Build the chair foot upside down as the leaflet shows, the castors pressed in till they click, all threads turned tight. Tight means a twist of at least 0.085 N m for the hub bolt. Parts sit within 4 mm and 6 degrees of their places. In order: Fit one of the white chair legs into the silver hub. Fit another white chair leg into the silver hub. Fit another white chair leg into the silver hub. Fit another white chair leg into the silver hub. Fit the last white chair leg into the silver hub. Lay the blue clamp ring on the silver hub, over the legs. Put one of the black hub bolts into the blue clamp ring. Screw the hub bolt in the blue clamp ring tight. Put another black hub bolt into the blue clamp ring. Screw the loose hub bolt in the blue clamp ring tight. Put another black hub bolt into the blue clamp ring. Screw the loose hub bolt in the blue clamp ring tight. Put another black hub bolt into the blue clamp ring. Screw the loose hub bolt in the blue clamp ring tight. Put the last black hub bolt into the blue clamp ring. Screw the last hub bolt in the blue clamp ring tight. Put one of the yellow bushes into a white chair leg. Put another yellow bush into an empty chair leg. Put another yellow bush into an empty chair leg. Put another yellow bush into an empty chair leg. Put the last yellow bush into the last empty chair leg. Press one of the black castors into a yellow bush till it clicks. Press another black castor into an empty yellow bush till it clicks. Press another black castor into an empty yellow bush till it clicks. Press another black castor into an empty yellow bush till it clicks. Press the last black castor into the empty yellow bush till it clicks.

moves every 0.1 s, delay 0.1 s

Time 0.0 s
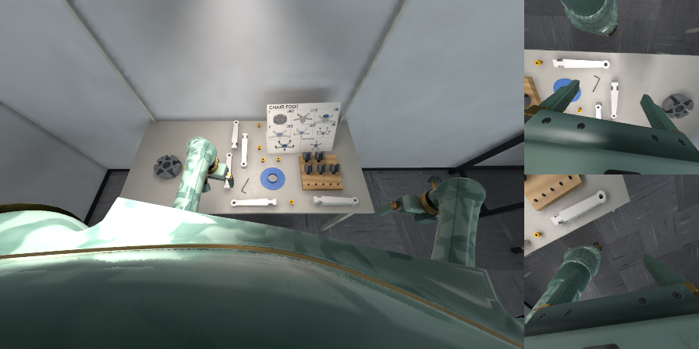C562 R622653290500600500598500483110e591604225 L454659323499600500402499518110e444610252

hold
L500498502
L503494508503503499500e495500505
L507486519506507498500e486499512
L512476530510511498500e477497522
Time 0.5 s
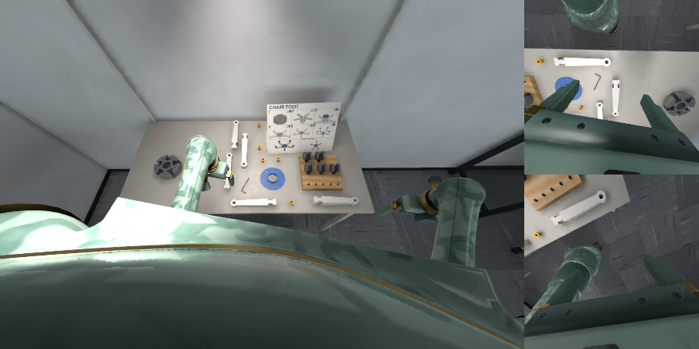C562 R622653290500600500598500483110e591604226 L455656327500600504403500522110e441610255

L517467537512515497500e470494530
L520462536512520497500e463490536
L520461529511523497500e457484539
L517463519509524499500e452477540
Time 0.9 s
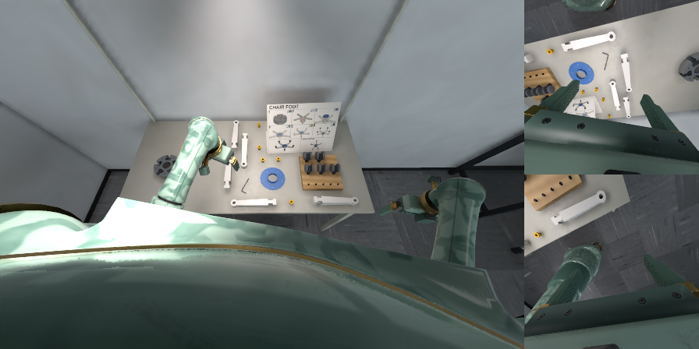C562 R622653290500600500598500483110e591604225 L462644340505598518410497543110e432607265

L511469507505525501500e449470540
L501477496500524503500e449463537
L490486486496520504500e451459530
L479492479492516505500e453457524
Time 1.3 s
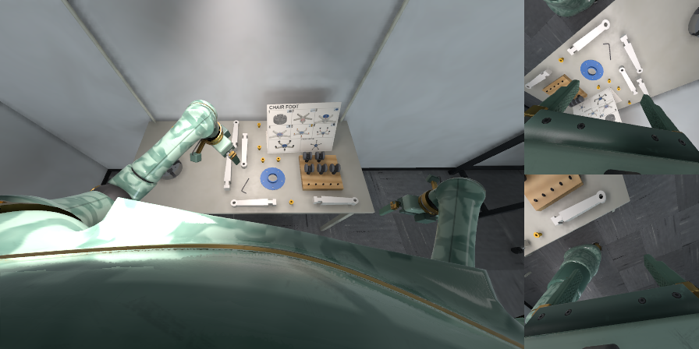C562 R622653290500600500598500483110e591604225 L465632342509597520430492571110e412596280

L472496475490512506500e459459517
L469498476490508506500e466462511
L471499478490504505500e473467506
L477499482491502504500e481476503
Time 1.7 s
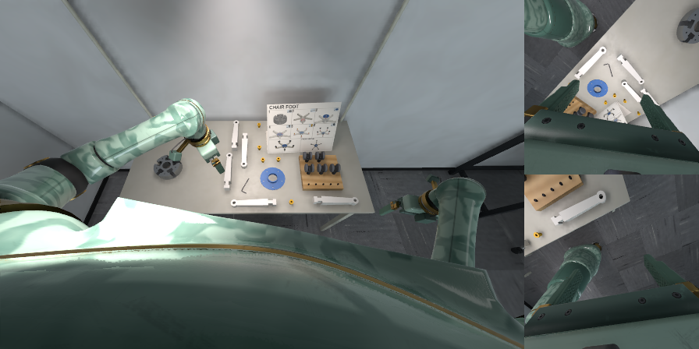C562 R622653290500600500598500483110e591604226 L454631333503600507442496581110e394579288

L485499488e488485501
L493500494497500501500
hold
hold
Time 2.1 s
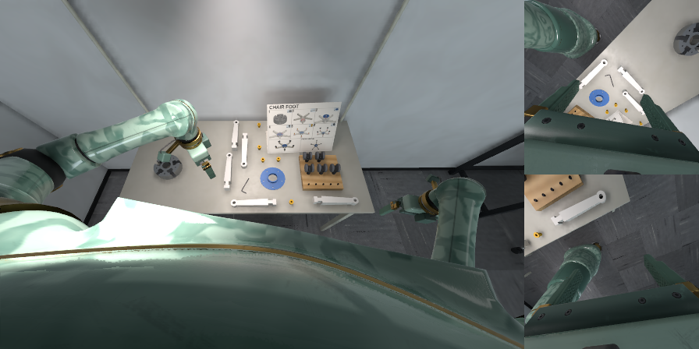C562 R622653290500600500598500483110e591604226 L448631328500600500443500582110e389572288

hold
R499498503501499500500
R498492511502496499500e507496503
R497484525505491498500e515492507
R494477537507486498500e523488511
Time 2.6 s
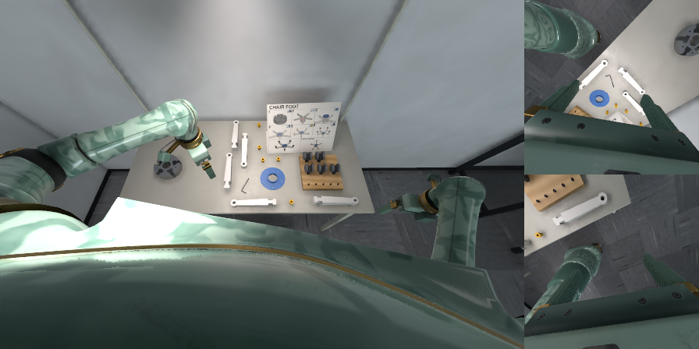C562 R622652292501600501599499485110e592604226 L449631328500600500443500582110e389572288

R489471543508482497500e530484514
R484467543508478497500e535479515
R479467538507476497500e539472515
R477471527504475498500e541466513
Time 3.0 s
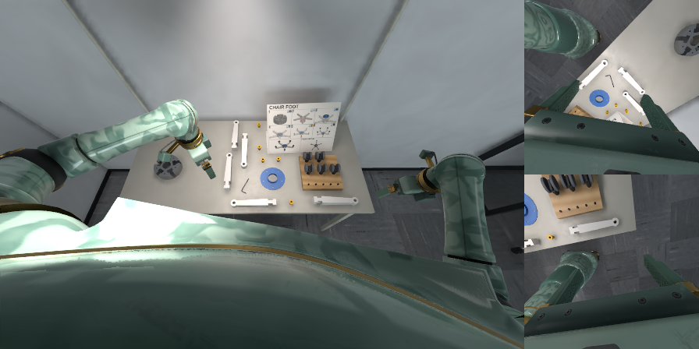C562 R616639311504599513599495514110e607594234 L449631328500600500443500582110e389572288

R478478513501476499500e541462510
R483485499498479499500e537461506
R489491487495482500500e534459502
R495496478492486501500e529460499
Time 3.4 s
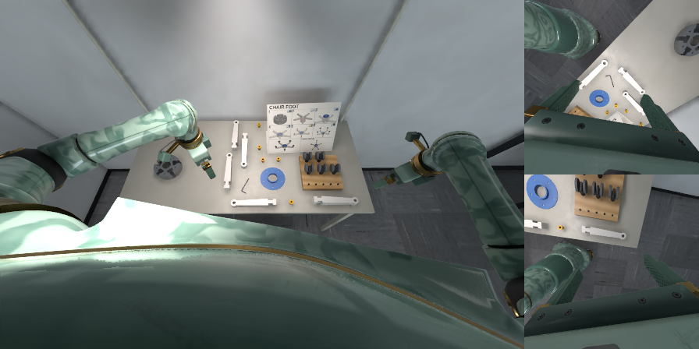C562 R609631316503599515590491542110e619582237 L449631328500600500443500582110e389572288

R500500473491490501500e524464497
R502501473492494501500e518470495
R503501477494497501500e512478495
R503500484495498501500e507486496
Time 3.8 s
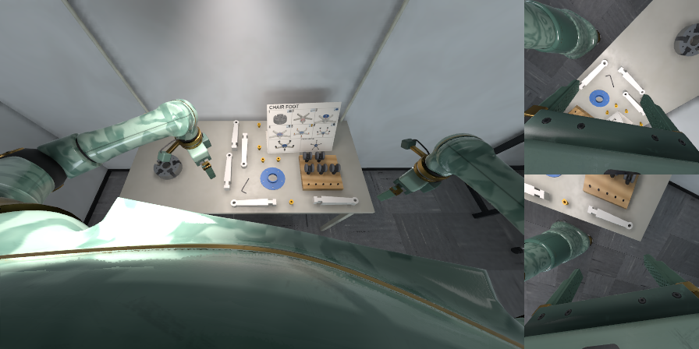C562 R608631305501600503582498556110e631566235 L449631328500600500443500582110e389572288

R502500492e503493499
hold
hold
hold
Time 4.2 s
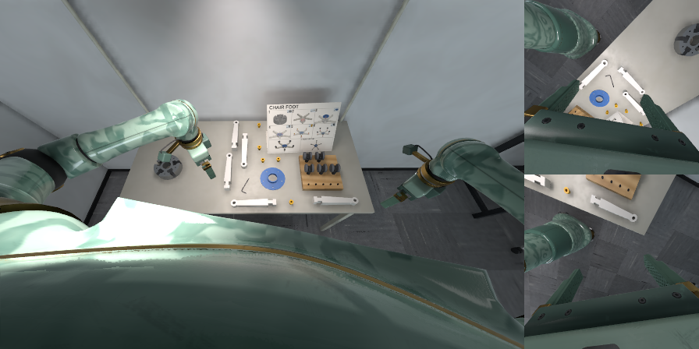C562 R609631302500600500582500558110e631564235 L449631328500600500443500582110e389572288

R500500500
R500502500e501502500 L500502500e499501501
R500506500e501504500 L500505500e499503502
R500510500e502508500 L499510500e498506502
R500514500e501511500 L500513500e498510502
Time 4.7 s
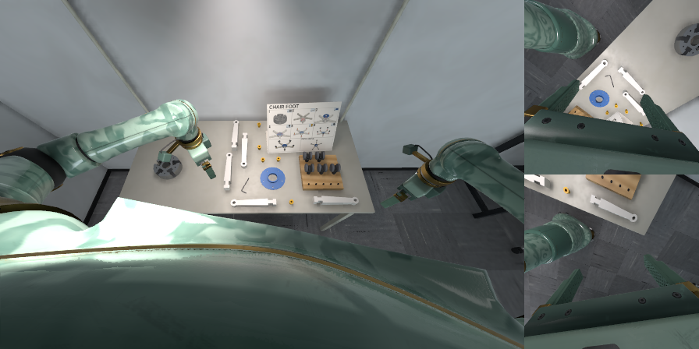C562 R609631303500600500582500558110e632564235 L449631328500600500443500582110e388572289

R499518499e501516500 L500518499e499515502
R500520499e501518500 L500520499e499517502
R500524499e501521500 L500524500e499519502
R500525500e500522501 L500525500e500520501
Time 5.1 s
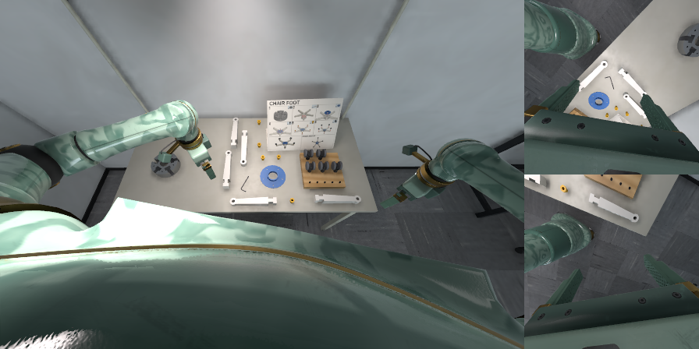C562 R609631302500600500582500558110e632563235 L449631328500600500443500582110e388570289

R500525500e500521501 L500525500e500521501
R500522500e501520501 L499522500e499520501
R500521500e501521500 L499521500e499520501
R499522499e500522500 L500522499e499521501
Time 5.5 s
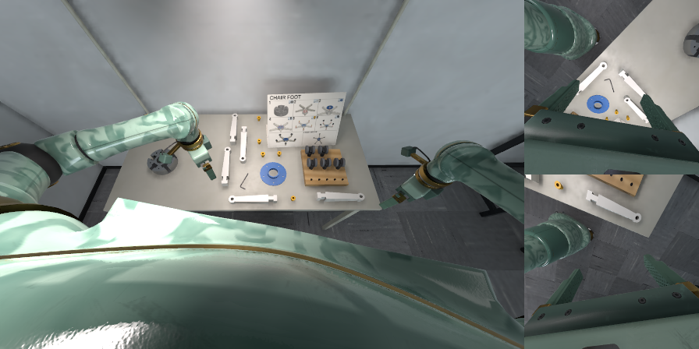C562 R609633302500600500582500557110e632563235 L448632328500600500443500582110e388570290

R499522499e500521500 L500522499e500521501
R500520500e501519500 L500520500e499519501
R500521500e501520501 L500521500e500519502
R500521500e501520500 L500521500e500520502
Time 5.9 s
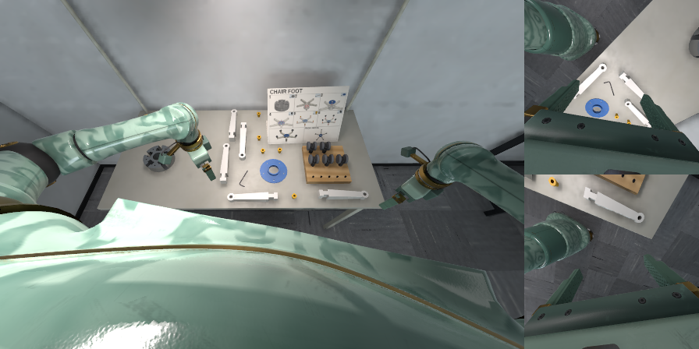C562 R609633302500600500582500558110e632562235 L448633328500600500443500582110e388569290

R500520500e501520500 L500520500e499520502
R500521500e501520500 L500521500e499521501
R500521499e501520500 L500521499e500521501
R500520500e501519500 L500520499e499520501
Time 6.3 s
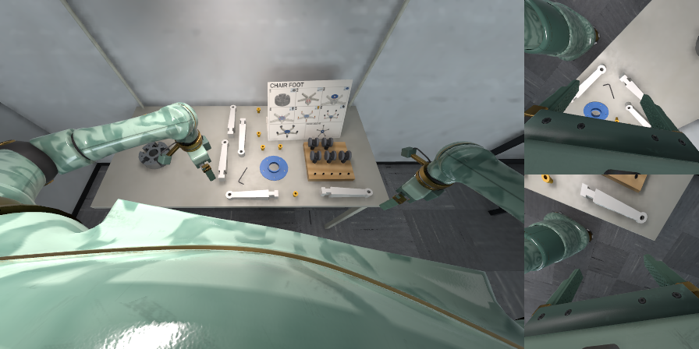C562 R609633301500600500582500558110e632562235 L448632327500600500443500582110e387568290

R500521500e501520501 L500521500e499520502
R500523500e501522501 L500524500e500521502
R500522499e501521500 L500522500e499521502
R500522499e501521501 L500521500e499521502
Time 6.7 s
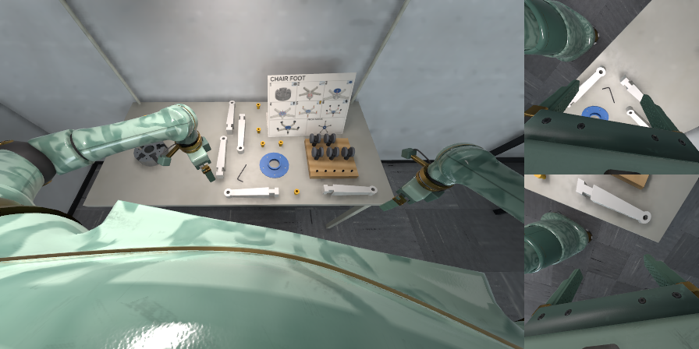C562 R608633300500600500582500557110e633561234 L448633326500600500443500582110e387568289

R500523500e501522501 L500522499e499522502
R500522500e501521501 L499523500e499521502
R500522500e501521501 L499523500e499521502
R500522500e501520501 L500522500e499521502
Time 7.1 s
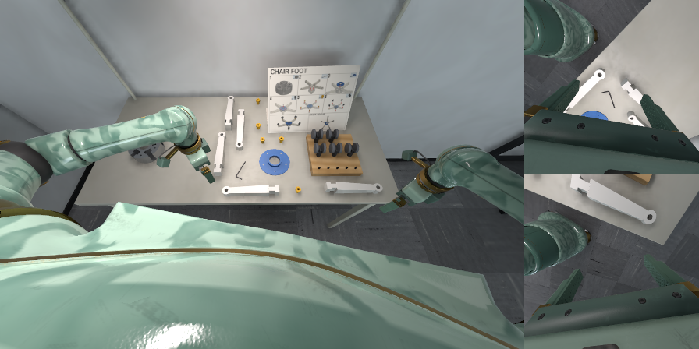C562 R608633299500600500582500558110e633561233 L448633325500600500443500582110e386567289

R500521500e501520501 L500521499e500521502
R500520499e502519501 L500520499e499520502
R500520499e502519501 L500520499e499520503
R500521500e502520501 L500521500e499521503
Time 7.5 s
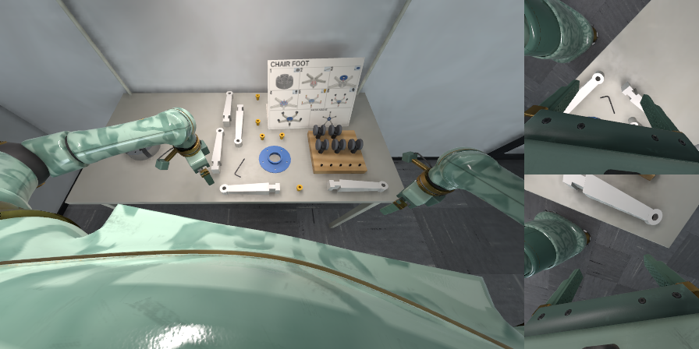C562 R608633297500600500582500557110e633560232 L447633323500600500443500582110e385567288

R500522500e502521502 L500522500e499522503
R500522500e502520502 L500522500e499521503
R500522499e502520501 L500522500e499520503
R500520499e502519501 L500520500e499520503
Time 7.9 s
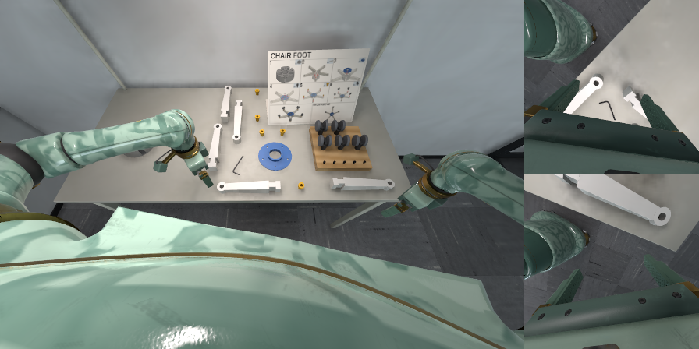C562 R608632295500600500582500558110e634559230 L447632321500600500443500582110e384566287

R500515500e503515501 L500515500e498517504
R499511500e503512501 L500511499e498513503
R500506500e502507501 L500507499e499508502
hold
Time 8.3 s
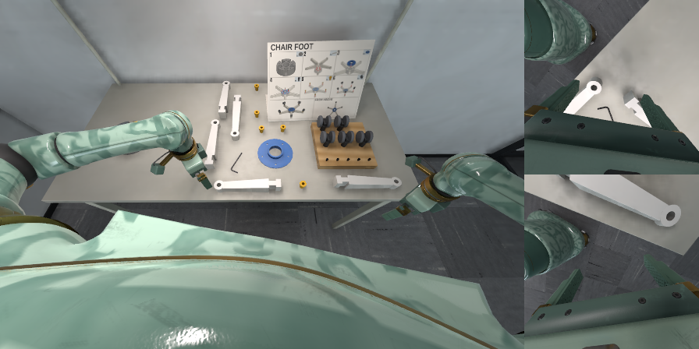C562 R607631293500600500582500558110e634557228 L447630319500600500443500582110e383565286

R500501499
hold
hold
hold
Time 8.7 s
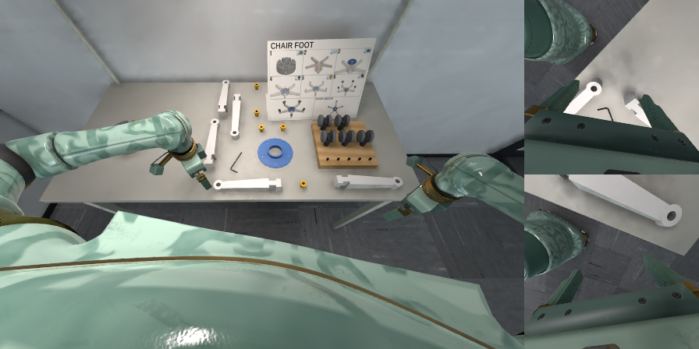C562 R607630292500600500582500558110e634557228 L447630318500600500443500582110e383564286

L505500500500511500460
L510499499500523500460
L516499498500536500460
L521499497501545500481
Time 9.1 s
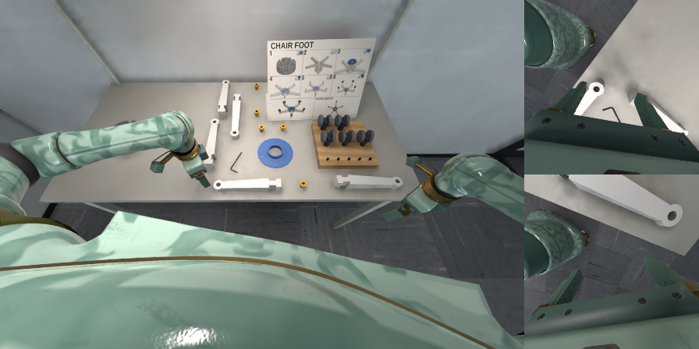C562 R607630292500600500582500558110e634557228 L449630318500600500456500590071e384565287

L523498497501550500500
R500500500 L524498497500552500500
L524498498500553500500
L524499497501553500500
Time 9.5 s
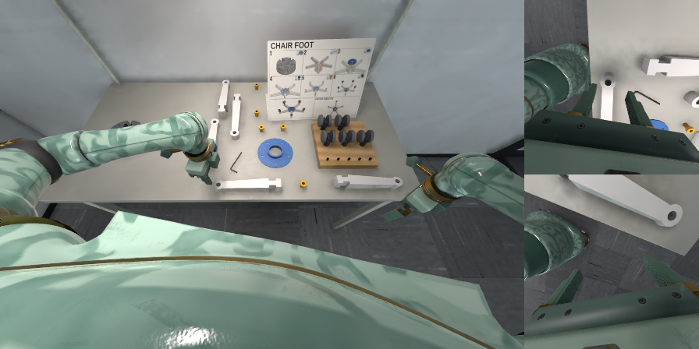C562 R607630292500600500582500558110e634557228 L458630317500600500525500597052e391569292

L524499497501553500500
L525498497500553500500
L524498497500553500500
L524498497500553499500e521509508
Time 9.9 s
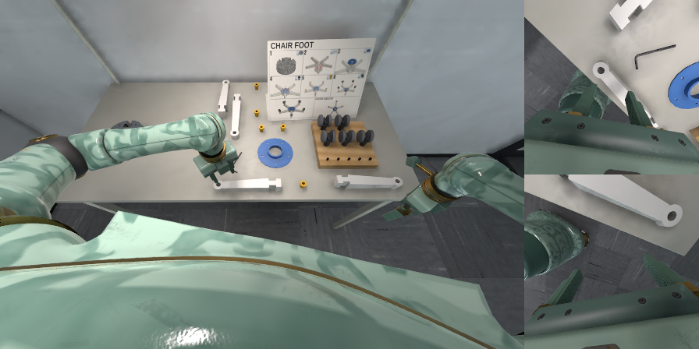C562 R607630292500600500582500558110e634557228 L470629316500600500590501543052e401573298

L524499496500553499500e521510506
L524499497501553500500e522509507
L524498498501553500500e522507507
L524498497500552500500
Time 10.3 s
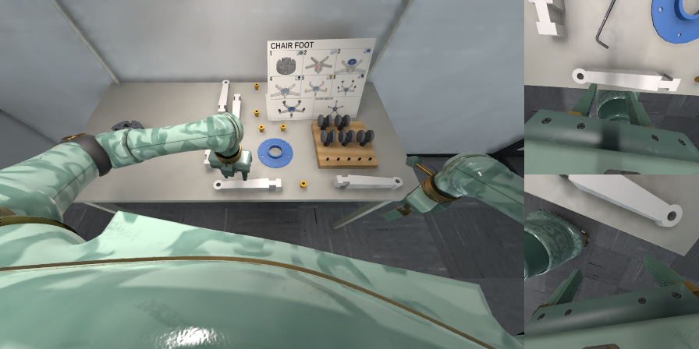C562 R607630292500600500582500558110e634557228 L480629315500600500595500468052e411577301

L524498497500553500500
L524498497500553499500
L523498497500551499500
L521499497501546499500
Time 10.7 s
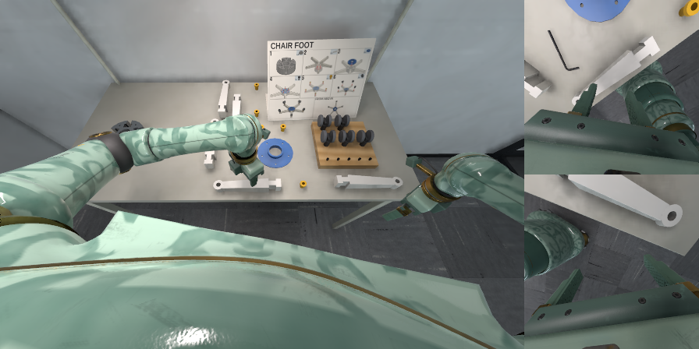C562 R607631292500600500582500558110e634557228 L489628315499600500554500416052e418578304

L516499498501536500500e516506500
L511499499500525500500
L505499499500512500500
hold
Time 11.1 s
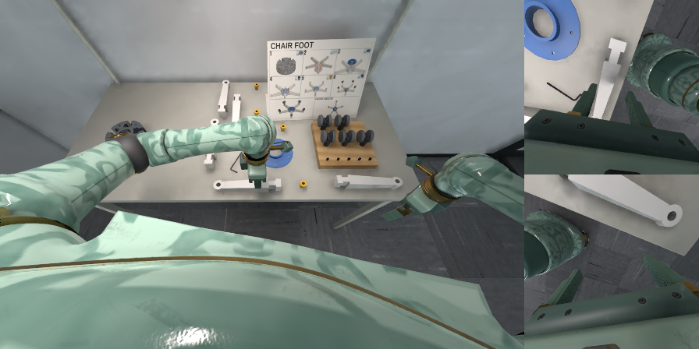C562 R607631293500600500582500558110e634557228 L496628314499600500503500400052e425580305

hold
L500500500500500499500
hold
hold
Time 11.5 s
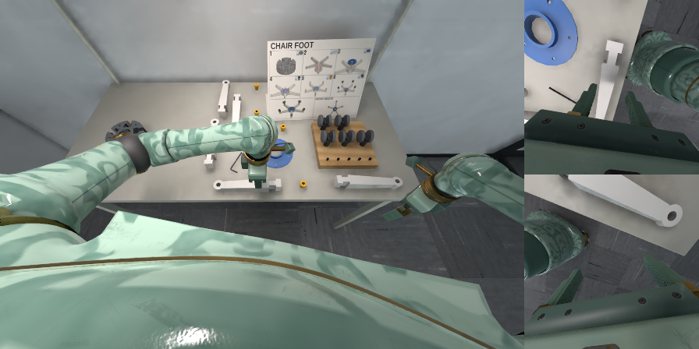C562 R607631293500600500582500558110e634557228 L496628314500600500499500400052e425580304

hold
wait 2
L499511501500499500500
L499522504
L499527505500498500500
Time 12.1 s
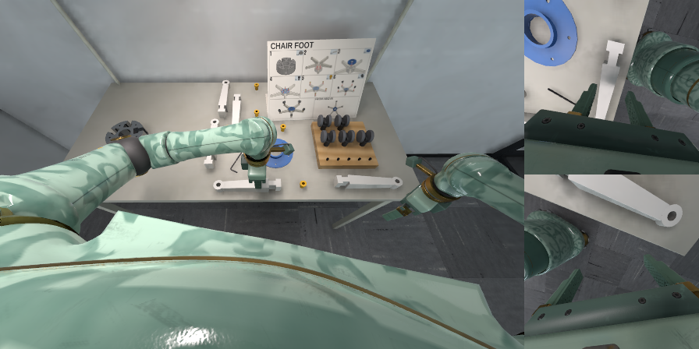C562 R607631293500600500582500558110e634557228 L496632315500600500500500400052e425582303

L500527505
L500525503500499500500
L500523501
L500520500
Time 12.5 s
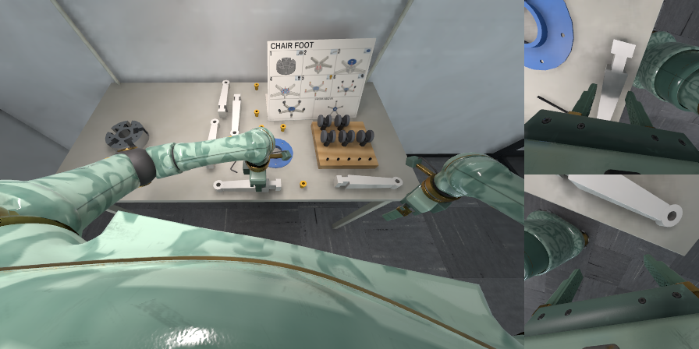C562 R607631293500600500582500558110e634557228 L496642316499600500502500400052e426586300

L500517500
L499510500
hold
L500500500
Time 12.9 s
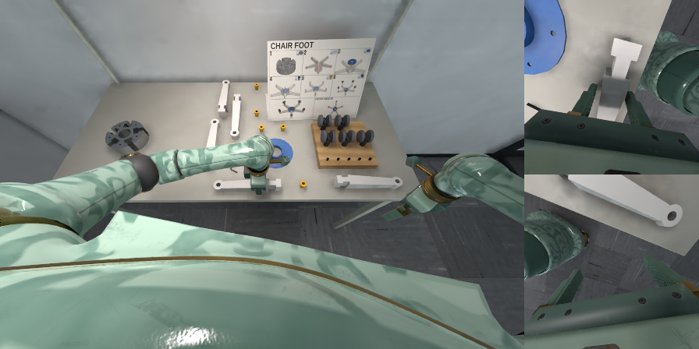C562 R607631293500600500582500558110e634557228 L496648316500600500502500400052e427588297

hold
L500500499500500500460
L499499500500500500460
L499499500500500500460
L500499500500500500490
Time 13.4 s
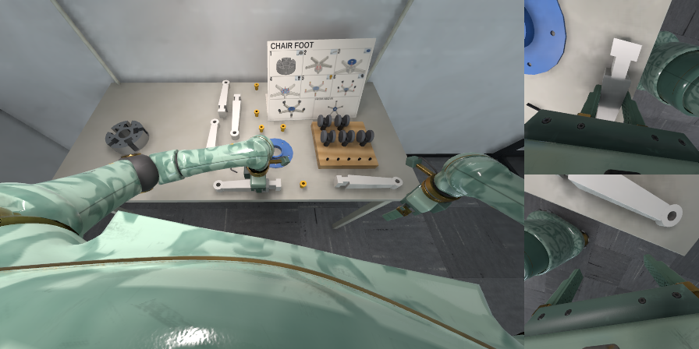C562 R607631293500600500582500558110e634557228 L496648316500600500502500400036e427588297

L500499500500500500490
L500499500500500500490
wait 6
L500499499
hold
hold
hold
L499486500
L497474500500499500500
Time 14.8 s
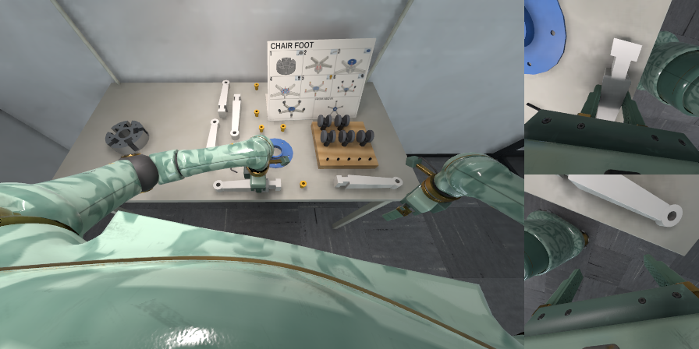C562 R607631292500600500582500558110e634557228 L496648316500600500502500400036e427588297

L489469502500494500500e489489508
L479471505500489500500e481488506
L466477509500483501500e470486502
L456483511500478501500
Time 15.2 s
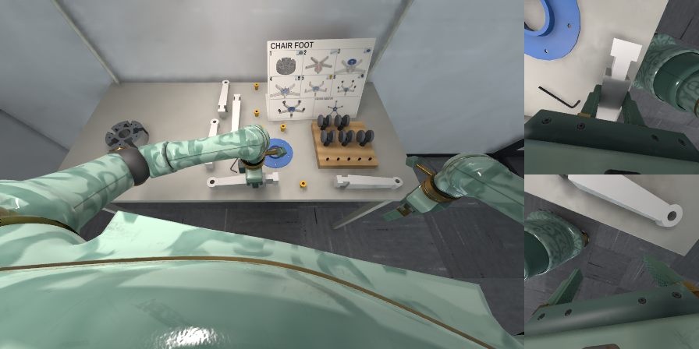C562 R607631292500600500582500558110e634557228 L492637317500600500510500401036e421584300

L446490513500473500500
L441495514499469500500
L438497516499468501500
L438498516500468501500
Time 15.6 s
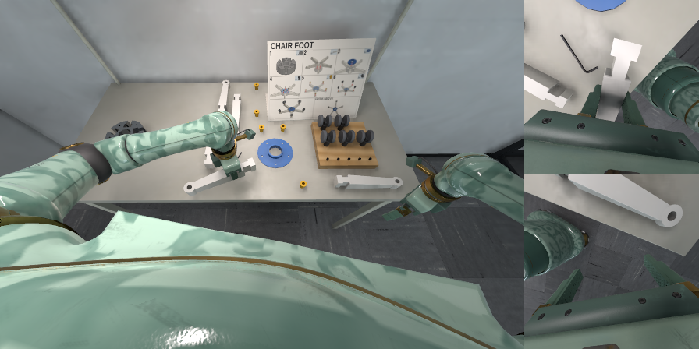C562 R607631293500600500582500558110e634557228 L467632323501600500551500414036e399575294

L436499516500468501500
L437499516500469501500
L438499516500469501500
L439499515500469501500
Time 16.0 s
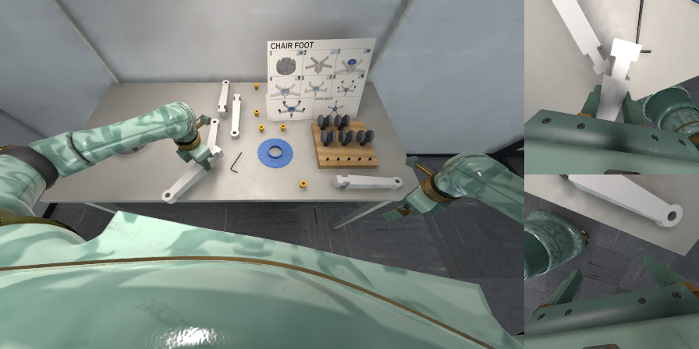C562 R607631293500600500582500558110e634557228 L441632329500600500585500447036e383566285

L438499515500469501500
L437499515500468501500
L438499516500468500500
L437498516500468500500
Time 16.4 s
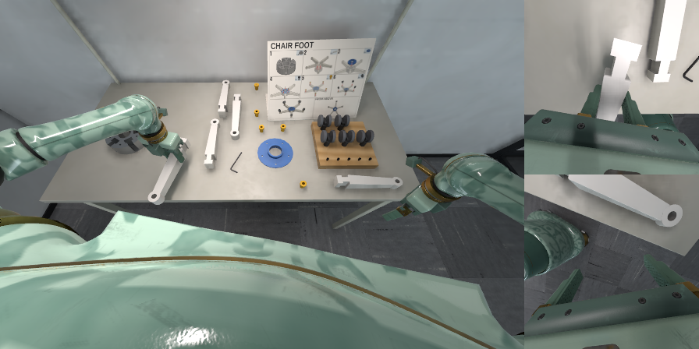C562 R607631293500600500582500558110e634557228 L418632335500600500599500484036e376559279

L437498516500468501500
L438499515500468501500
L442500514500470501500
L445501513500473501500
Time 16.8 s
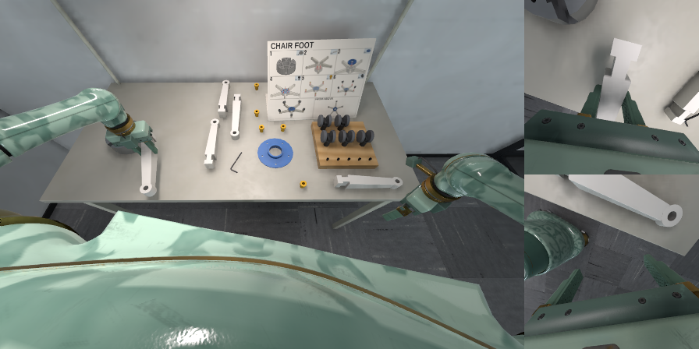C562 R607631293500600500582500558110e634557228 L389632342500600500593500537036e373553276

L458502511501479501500
L473503507501486500500
L487501503500493500500
hold
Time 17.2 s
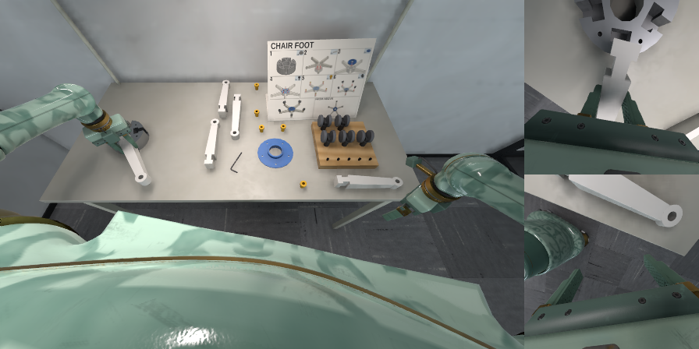C562 R607631292500600500582500558110e634557228 L373633345500600500579500561036e374554277

hold
hold
hold
hold
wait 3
